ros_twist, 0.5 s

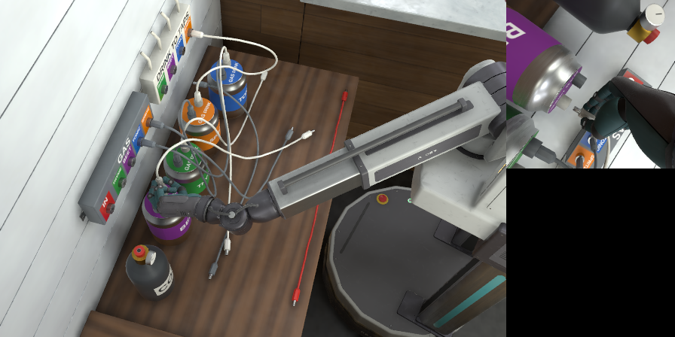R 668 506 994, 87 -47 -13, 47 88 -2, 11, tips 15 33 122, 24 59 122, 7 59 123, -8 28 65, -17 31 56. Base. Camera 150 905 2155, 26 -42 -87, -85 -53 0

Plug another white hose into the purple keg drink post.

twist: {linear: {x: 0.001, y: -0.001, z: -0.012}, angular: {x: 0.01, y: -0.02, z: 0.00}}
gripper: {position: 0.000}
thumb: {thumb_x: 0.000, thumb_y: 0.000, thumb_z: 0.000}
index: {index_x: 0.000, index_y: 0.000, index_z: 0.000}
middle: {middle_x: 0.000, middle_y: 0.000, middle_z: 0.000}
ring: {ring_x: 0.000, ring_y: 0.000, ring_z: 0.000}
little: {little_x: 0.000, little_y: 0.000, little_z: 0.000}
cmd_vel: {linear: {x: 0.000, y: 0.000}, angular: {z: 0.000}}
